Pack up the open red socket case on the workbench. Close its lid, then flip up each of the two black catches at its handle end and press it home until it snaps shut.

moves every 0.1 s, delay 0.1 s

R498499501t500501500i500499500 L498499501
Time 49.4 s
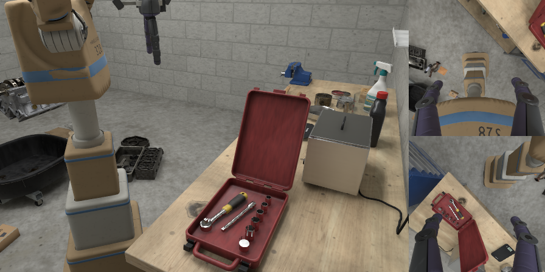C526 R466538453500600500473500596126t500426646i500574647e419466421 L451540539500600500527500404126t500575646i500426647e404464581

R502503500502500498500t500503501i500496502
R508509498506501496500t500510503i500485504
R514515497510502493500t500504500i500496500
R517520497512502491500t500502499
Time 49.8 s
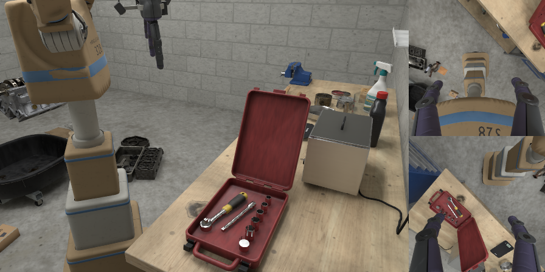C526 R468540453502600504473497596123t500429647i500569648e420468418 L451540539500600500527500404126t500575646i500426647e404464580

R519523498513503489500t500500498i500503497
R521526499514503487500t500503499i500498498
R523528500514504486500t500505500i500498500
R525530501513505485500t500510502i500485503
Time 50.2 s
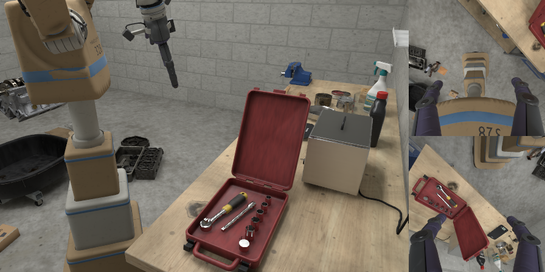C526 R478551452520595524475481595115t500434646i500565647e421484403 L451540538500600500527500404126t500575646i500426647e404464581

R525531503511506485500t500504500i500495500e502560475
R526533505510505485500t500505500i500498500e495541485
R526534508509506485500t500506501i500489501e491523491
R525534510509508484500t500504499i500495499
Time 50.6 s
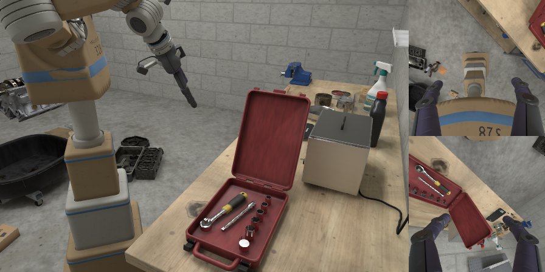C526 R490565453540584537477470592101t500441647i500559648e421507393 L451540538500600500527500404126t500575646i500426647e404464581

R526534512508510483500t500507499i500493499
R524532513505511484500t500507499i500495498
R523532515503512485500t500508500i500491499
R521529517502513487500t500507500i500490500
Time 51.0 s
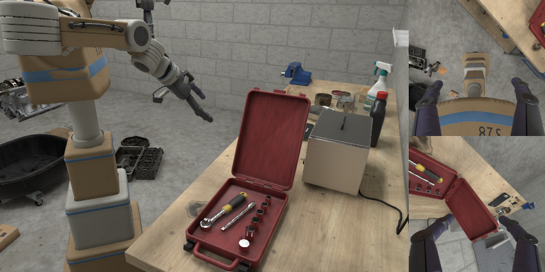C526 R502579459562569538482466592083t500450646i500549647e423514391 L451540539500600500528500404126t500575646i500426647e404464581

R519526519500514488500t500507500i500489500
R516522520498514490500t500506500i500495500
R514520520496514492500t500506500i500490500
R513517521495515494500t500508500i500495500
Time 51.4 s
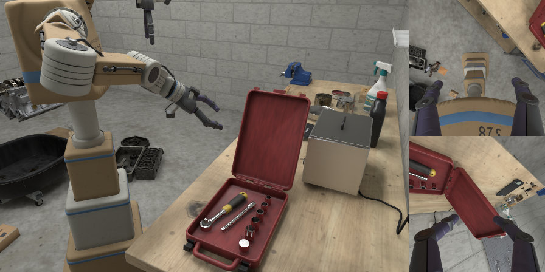C526 R510588465576559527492467594065t500457646i500539647e434532395 L451540539500600500527500404126t500575646i500426647e404464581

R510514521494514496500t500511500i500495500
R507509518494511498500t500505500i500495500
R505504516495507500500t500502499i500498499e524541541
R505501514496506500500t500507498i500487497e516554551
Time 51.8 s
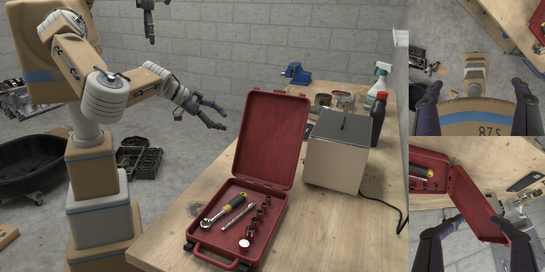C526 R515595473582556507509475596049t500467646i500532647e445552407 L451540539500600500527500404126t500575646i500426647e404464581

R506500512496507499500t500503500i500498500e500568563
R506506511495510500500t500505499i500492499e486569570
R506510514493514502500t500498501i500504501e489551570
R506512520491516502500e504523559
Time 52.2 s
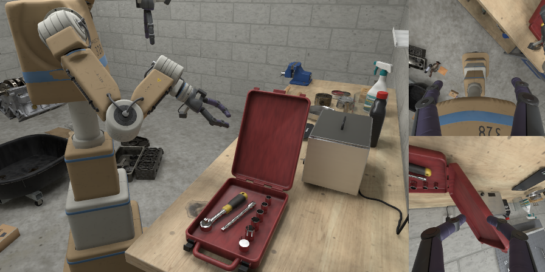C526 R519597478582556496519480596037t500472645i500526646e447576430 L451540539500600500527500404126t500575646i500426647e404464580

R505510524491515499500e519498541
R505508522492513497500e524488528
R505505517494510497500e521487520
R503503512496506497500
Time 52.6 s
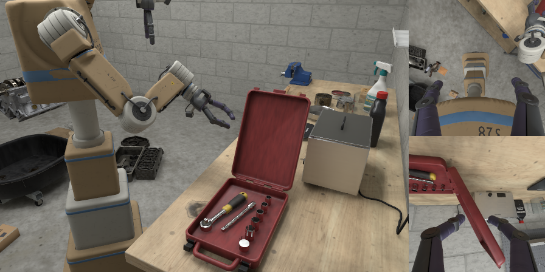C526 R521601486580554475536490593043t500470646i500529646e451580449 L451540539500600500527500404126t500575646i500426647e404464580

R500500505498503498500
hold
hold
R499498501
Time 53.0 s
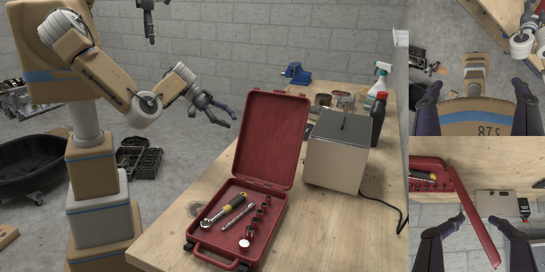C526 R522602488580551468541492591043t500470646i500530646e455578453 L450540538500600500527500404126t500575646i500426647e404464580

R503498500500500499500
R511498495500501498500
R517498490500501497500e518477487
R519498488
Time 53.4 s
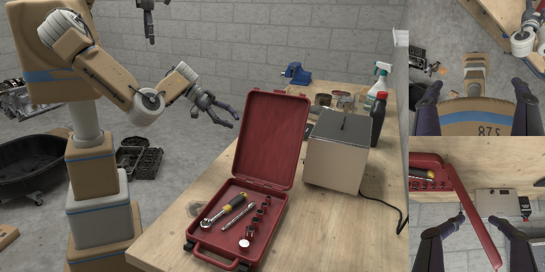C526 R526602487580550467542492590043t500470646i500530646e457575452 L451540539500600500528500404126t500575646i500426647e404464580

R516497487501501498500
R509494486503502498500
R501492483504503496500
R491491477506504494500
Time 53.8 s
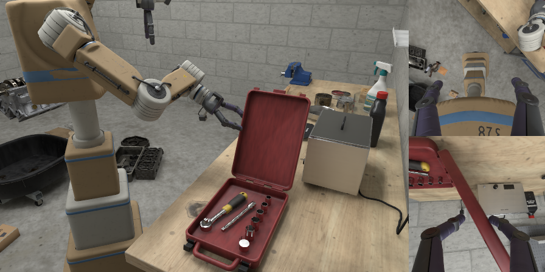C526 R532601482581548467543489589044t500470646i500530646e462568447 L451540539500600500527500404126t500575646i500426647e404464580

R484490470508506492500
R480492464510508491500i500497500
R479495460511510491500
R479500458512512492500i500496500
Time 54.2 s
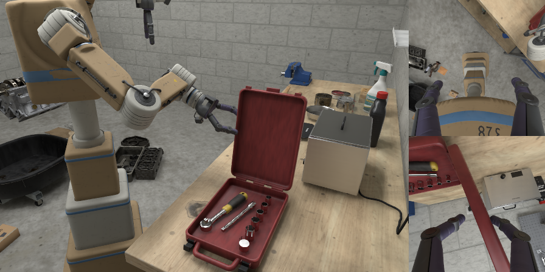C526 R526598468583543465549472582046t500470646i500532647e457568434 L450540538500600500527500404126t500575646i500426647e404464580

R479505459512513492500
R480510460512513493500
R481515462512513494500
R482520465511514494500
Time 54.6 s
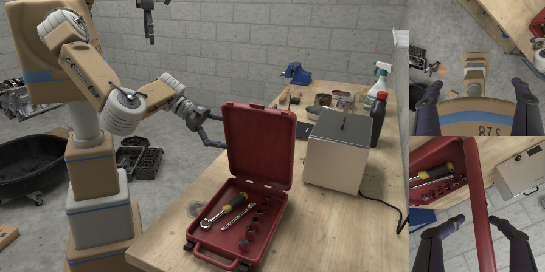C526 R518602451581541457559453566043t500470646i500529647e449566421 L451540539500600500527500404126t500575646i500426647e404464580

R483524467511515493500i500501500
R485528469511514493500
R487531474511513492500
R487536477511512492500
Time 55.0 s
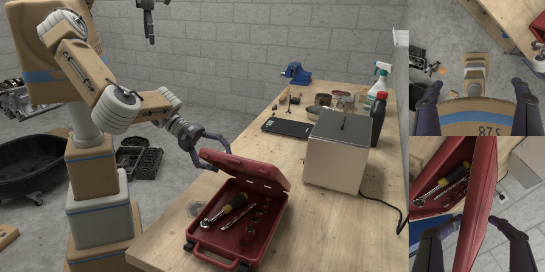C526 R511613437576540449564438545045t500468646i500529647e447562415 L451540539500600500527500404126t500575646i500426647e404464581

R488537481512510491500t500502500
R491534486511507492500t500502499
R493529491509505492500t500503499
R495522494507504494500
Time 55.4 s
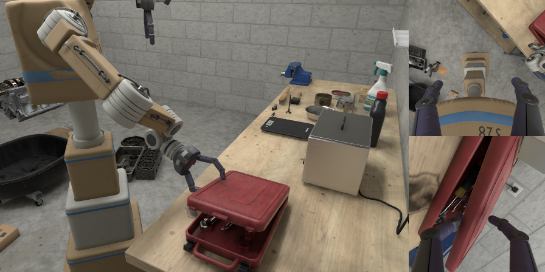C526 R508628429574539445560425528045t500468646i500530647e453560420 L451540539500600500527500404126t500575646i500426647e404464581

R495515497505503496500e509498511
R494507501e503498503
R492501504501501500500t500503500e499500498
R491500505
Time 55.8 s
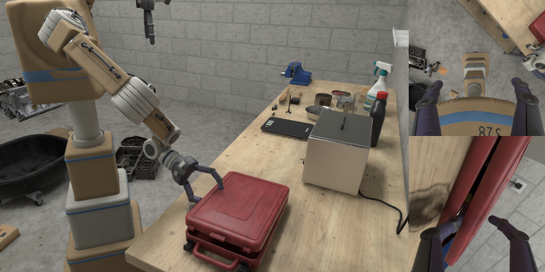C526 R506634428575538445556420521043t500470646i500530647e457560425 L451540539500600500527500404126t500575646i500426647e404464581

R491501505
R491503506
R491502506t500498500
R490501507t500496500
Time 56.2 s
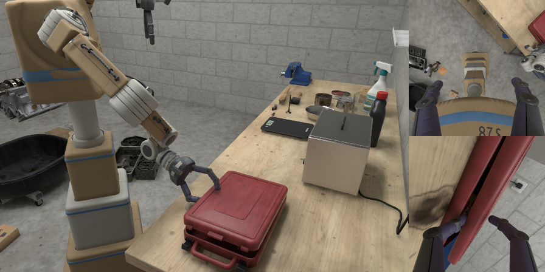C526 R504635429574538445556420521038t500475645i500530647e456561424 L451540539500600500527500404126t500575646i500426647e404464581

R490499507t500494501
Rt500492501
R495499502t500492501
Rt500491501
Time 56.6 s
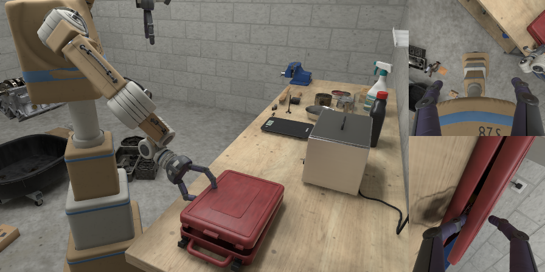C526 R502635430574538445556420521039t500474645i500530647e454563424 L451540539500600500527500404126t500575646i500426647e404464581

Rt500490501
Rt500490501
R497498502t500489501
R497494501t500488501
R497492501
R496494501
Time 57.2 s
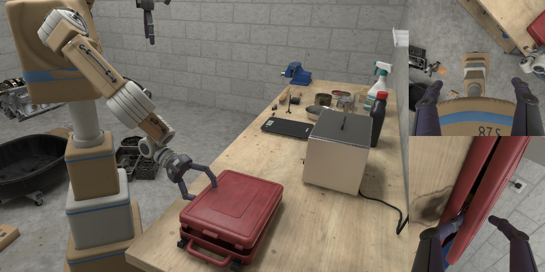C526 R502634430574538445556420520045t500468646i500530647e454562423 L451540539500600500527500404126t500575646i500426647e404464581

R495496502t500495501
R494498503t500497501
R493499504t500499501
R493500505t500500501
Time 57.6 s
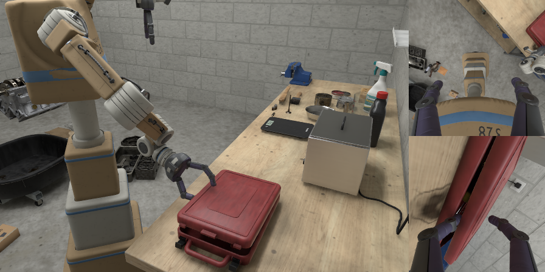C526 R501633431574538445556420521049t500464646i500530647e453562422 L451540538500600500527500404126t500575646i500426647e404464581

R493500505t500501500
R493501505
R493501505t500500499
R492501505
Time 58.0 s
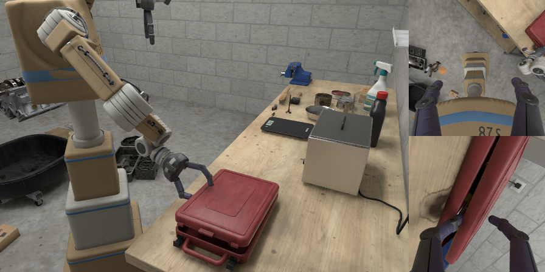C526 R499634432574538445556420521045t500468646i500530647e453563422 L451540539500600500527500404126t500575646i500426647e404464581

R491500505t500499500
hold
hold
hold
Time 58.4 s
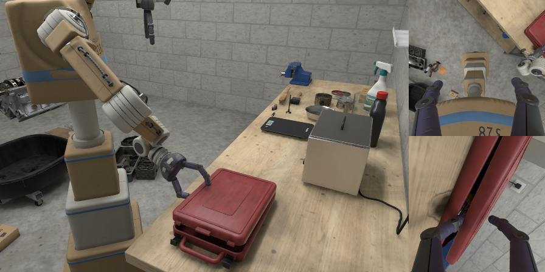C526 R497634433574538445556420521043t500470646i500530647e452565422 L451540539500600500527500404126t500575646i500426647e404464581

Rt500497501
R498498502501500502500t500494501i500503500
R500495501502500504500t500493501
R501493501503500507500t500490500i500505500
R502493501504500508500t500491500i500504500
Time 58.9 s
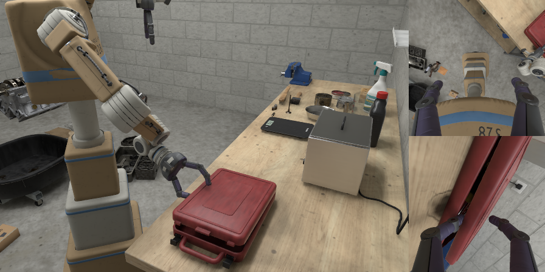C526 R497634433573540445558421520047t500468646i500531647e451564421 L451540539500600500527500404126t500575646i500426647e404464581

R503494500505500508500t500490500i500506500
R505495499504500508500t500492500
R507496498504500508500t500491499i500506500
R508497497504500508500t500493499
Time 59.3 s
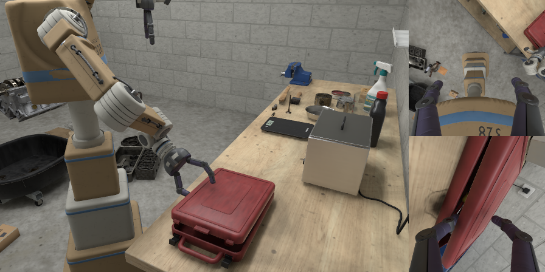C526 R499633433568551448566427515062t500458646i500537647e449561416 L451540539500600500527500404126t500575646i500426647e404464581

R510496496504499508500t500492499i500506500
R512496495504499508500
R513496494504500507500t500495500i500506500
R513496494504500507500
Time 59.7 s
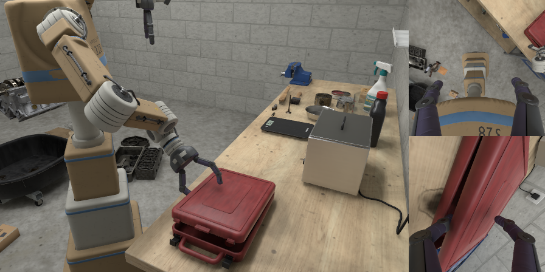C526 R503632431562562452575434511076t500449645i500542647e445559412 L450540539500600500528500404126t500575646i500426647e404464580

R513496495504500507500t500495501i500506500
R513496495504500508500t500496501i500504500
R510496496504500507500t500493501i500505500e500502501
R508496496
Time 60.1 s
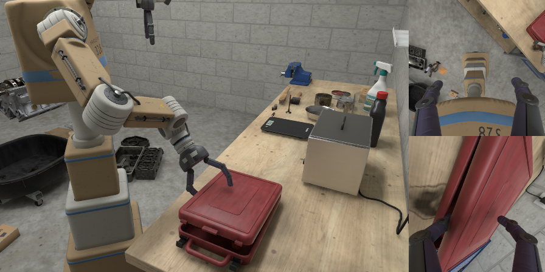C526 R509632429555570455580441507082t500449645i500548647e444560411 L451540538500600500527500404126t500575646i500426647e404464581

R506497497t500491501
R504497498
R502497499
Rt500491500
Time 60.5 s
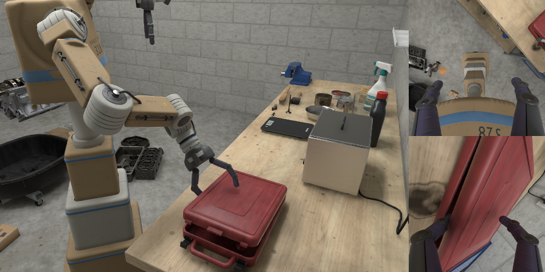C526 R511632427554572456582443506086t500449646i500551647e444560411 L451540539500600500527500404126t500575646i500426647e404464581

hold
Rt500499500
Rt500500499
Rt500501500
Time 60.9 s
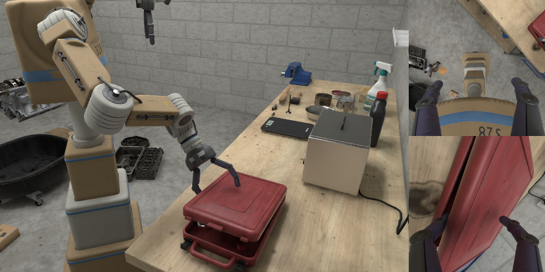C526 R512632427553573457582444506092t500443646i500551647e444560411 L451540539500600500527500404126t500575646i500426647e404464581

Rt500501500
R497497501t500502500
R497496501t500503500
hold
Rt500504500
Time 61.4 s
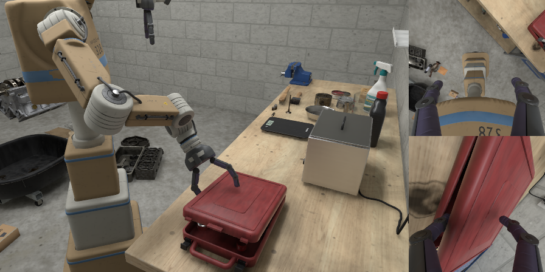C526 R511632427553573457583444506091t500444646i500551647e444560411 L451540539500600500527500404126t500575646i500426647e404464581

hold
Rt500504500
R498497502t500502500i500503500
R496496503
R494496505t500498500i500505500
R494496505
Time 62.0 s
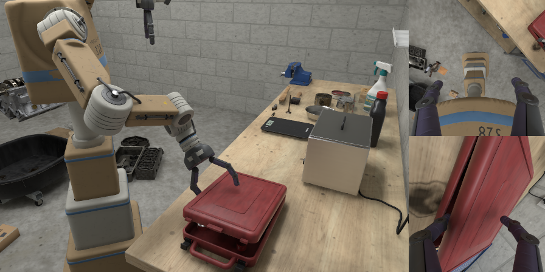C526 R511631428553573457582444506091t500445646i500553647e444561411 L451540539500600500527500404126t500575646i500426647e404464581

R494497505t500495500i500505499
R495498504t500497500
R495498504t500495501i500506500
R496498504t500497501i500504500
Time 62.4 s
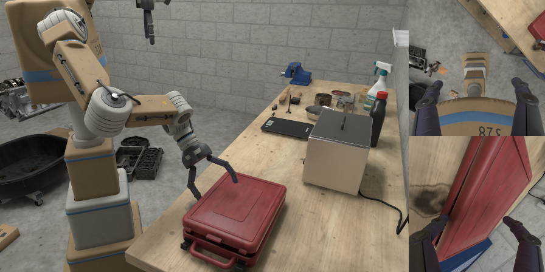C526 R509631429553573457583444506104t500438646i500558646e443562412 L451540539500600500527500404126t500575646i500426647e404464581

R495499505t500496500i500505500
R494498505t500498500
R495497504
hold
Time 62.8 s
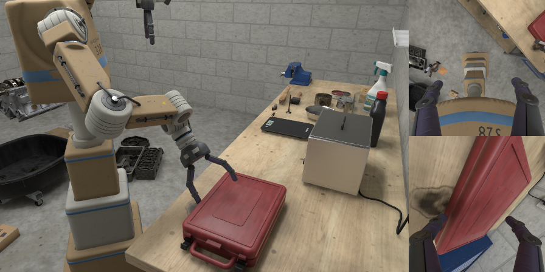C526 R508631431553573457583444506113t500434646i500563647e443564413 L451540539500600500527500404126t500575646i500426647e404464581

Rt500501500
R498498501
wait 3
R498497502
hold
hold
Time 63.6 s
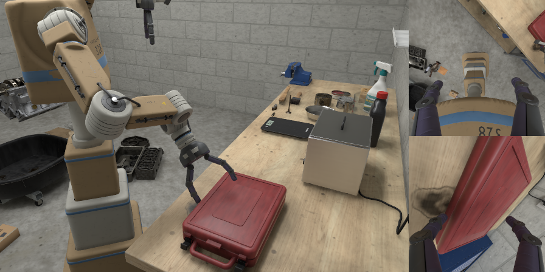C526 R507631431553573457583444506112t500435646i500564646e443565414 L451540539500600500527500404126t500575646i500426647e404464581

hold
R497492498500495502500
R496486495500490504500t500499500i500501500
R496481492500487505500
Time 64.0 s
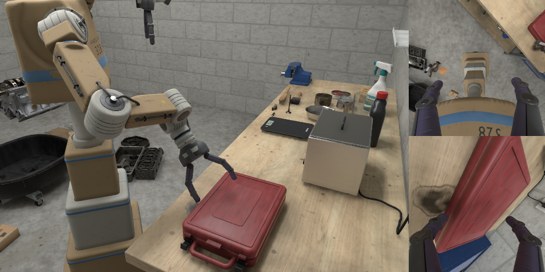C526 R507629431553574459583446510112t500435646i500564646e443564413 L451540539500600500527500404126t500575646i500426647e404464581

R496478490499485507500t500498500i500503500
R498478485498484508500
R501478479496483508500t500497500i500503500
R504484472495484506500
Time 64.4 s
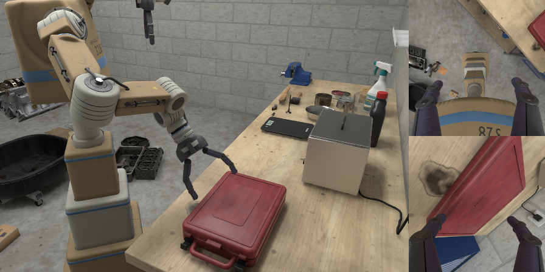C526 R506622425553579469584454529117t500433646i500567646e440552404 L451540539500600500527500404126t500575646i500426647e404464581

R507488465495484505500t500497500i500503500
R509494461495484504500t500498500
R511497459495484503500t500497500i500504500
R513502457494483503500i500502500
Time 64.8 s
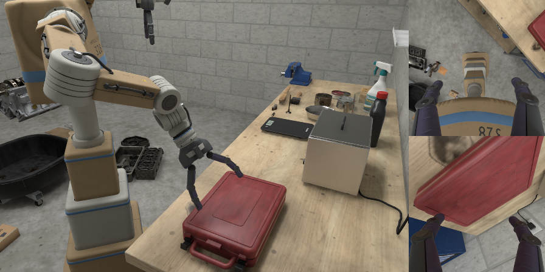C526 R510619411554581475578463551124t500430646i500570646e434537396 L451540538500600500527500404126t500575646i500426647e404464581

R514506457493482502500t500496500i500503500
R516514458494481500500
R516520461496481499500
R514521469497484498500
